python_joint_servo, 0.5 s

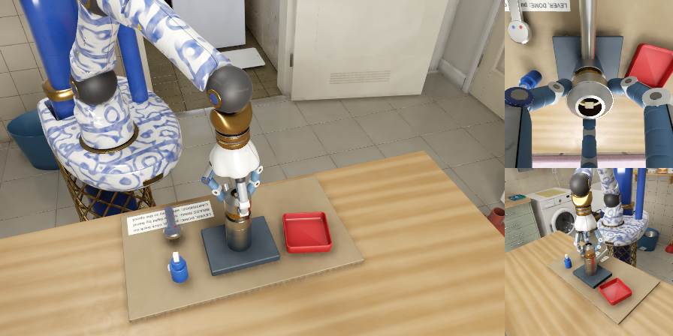R joints -4 29 7 83 -3 68 -28, 561 83 166, 0 2 -100, 77 63 1, 47, tips 0 -31 146, 28 17 146, -27 16 146. Torso joints 515. Camera 1063 -245 781, -60 44 -67, 60 80 -1
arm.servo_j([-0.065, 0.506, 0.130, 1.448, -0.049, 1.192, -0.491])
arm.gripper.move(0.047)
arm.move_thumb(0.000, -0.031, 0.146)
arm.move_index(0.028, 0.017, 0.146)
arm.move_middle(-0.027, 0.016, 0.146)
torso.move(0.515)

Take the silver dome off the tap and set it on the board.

arm.servo_j([-0.223, 0.403, 0.086, 1.439, -0.015, 1.300, 0.027])
arm.gripper.move(0.032)
arm.move_thumb(0.000, 0.006, 0.126)
arm.move_index(-0.014, -0.008, 0.116)
arm.move_middle(0.015, -0.009, 0.115)
